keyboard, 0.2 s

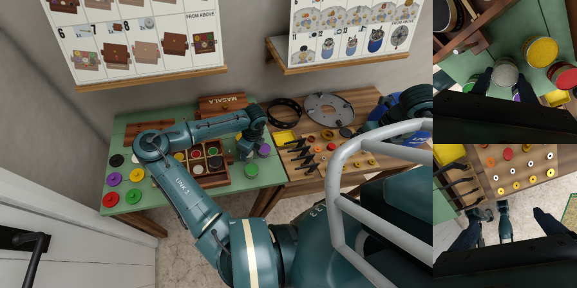R 446 532 314, 0 100 0, 100 0 6, 110. L 101 646 376, 0 100 0, 58 0 82, 50. Base. Camera 686, -3 84 54, 100 3 0

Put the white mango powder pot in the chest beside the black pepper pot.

L> r14 x10
